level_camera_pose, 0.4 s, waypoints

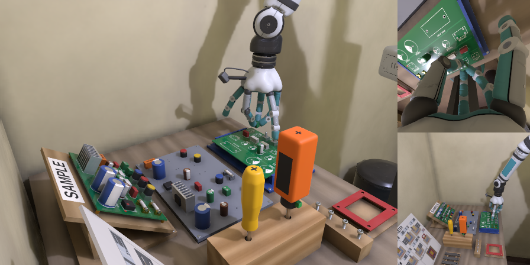R 148 356 761, -6 100 -5, 80 7 60, 9, tips 0 -13 146, 92 -30 144, 7 10 146, -7 10 146, -89 -29 145. Base. Camera 420, -1 45 89, 100 3 0
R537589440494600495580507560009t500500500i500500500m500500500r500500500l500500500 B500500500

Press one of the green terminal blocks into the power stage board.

R539593441494600496584507553000t500515491i498501501m494488492r508488491
